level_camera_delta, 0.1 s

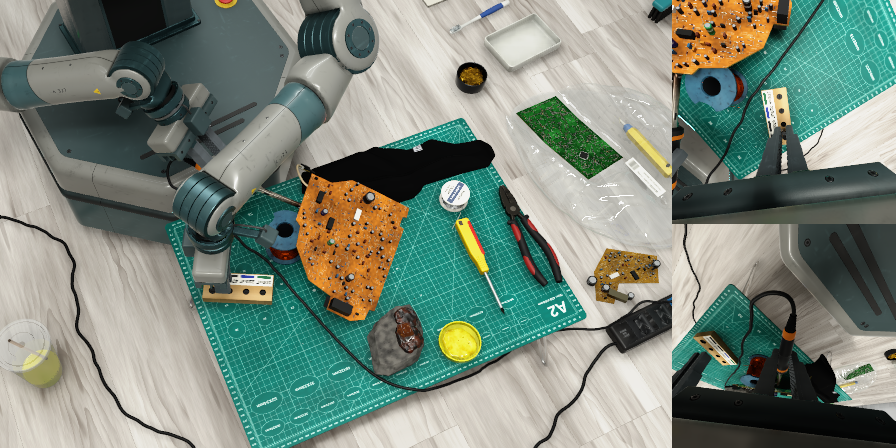R -152 1237 768, 50 84 -21, 38 0 93, 19. L -155 1253 574, 0 100 1, -3 1 -100, 9. Base. Camera 1584, 2 88 48, 100 -2 0

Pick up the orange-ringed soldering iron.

R500500500500500500481 L507514500500500500491 B500500500
